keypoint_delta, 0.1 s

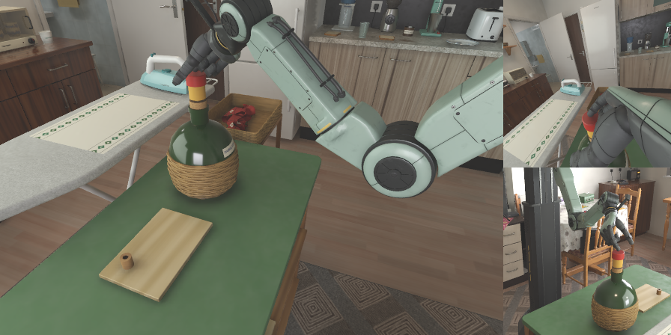R -147 216 719, -69 69 19, 27 0 96, 54, tips 19 6 149, 19 106 150, 8 53 89, -14 49 80. Camera 588, 1 56 83, 100 -1 0

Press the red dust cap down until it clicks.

R500508500498500494500500503t500500500i500500500m500499499r500500500
